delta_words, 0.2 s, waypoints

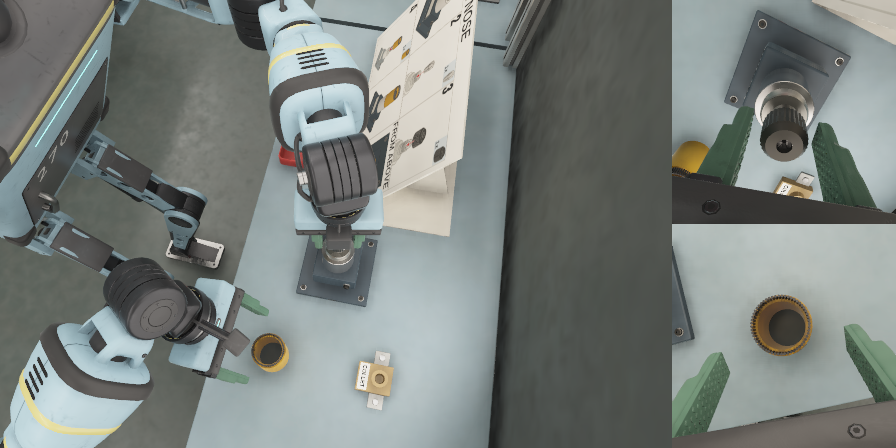R -124 722 112, 42 90 -10, -24 0 -97, 88. L 5 674 255, 0 100 -1, 100 0 0, 46. Camera 810, 0 92 38, 100 0 0

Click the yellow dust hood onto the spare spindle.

R right 0 L right 0 tipaway 0 close 36
